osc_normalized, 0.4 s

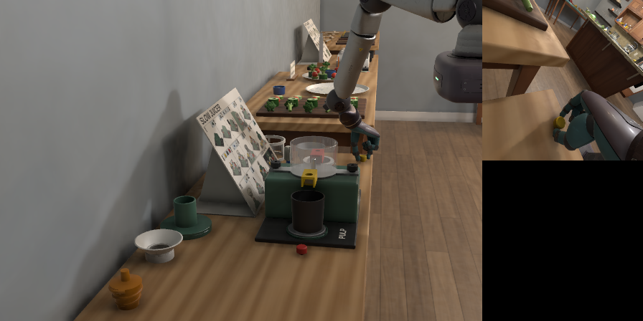R 330 -431 19, -1 0 -100, -78 -63 1, 13, tips 15 27 124, 15 67 126, 6 43 74, -10 40 66, -21 39 60. Base. Camera 275 1449 603, 23 -92 -30, -97 -24 -3

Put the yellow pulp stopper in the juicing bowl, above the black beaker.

[0.000, 0.000, 0.000, 0.000, 0.000, 0.000, 0.83, 0.000, 0.011, 0.000, 0.001, -0.021, 0.001, 0.001, -0.002, -0.007, 0.000, 0.000, 0.000, 0.000, 0.000, 0.000, 0.000, 0.000, 0.000]
